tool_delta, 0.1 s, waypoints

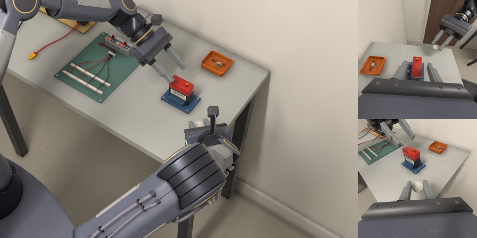R 84 1110 802, -18 55 82, 98 0 21, 30. L 19 1064 951, 68 57 -46, -56 0 -83, 52. Camera 1174, 2 80 59, 100 -3 0

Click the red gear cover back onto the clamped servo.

R575497515499500501470 L514500420500499500500
